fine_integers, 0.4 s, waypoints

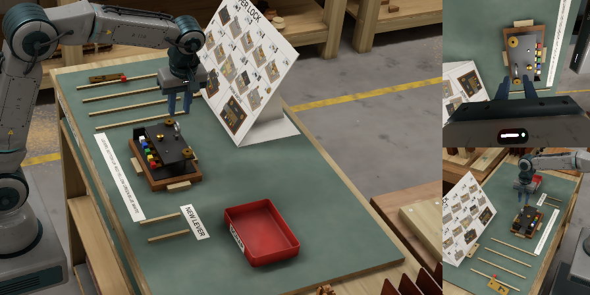R 513 31 1063, 0 14 -99, -100 4 1, 28. Base. Camera -87 -1337 2104, 37 70 -61, 90 -43 6
51258,3143,106338,-21005,21964,1565,2787,0,0,0

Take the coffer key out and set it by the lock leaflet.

51259,4097,99922,-20959,21982,1331,2787,1,0,-1
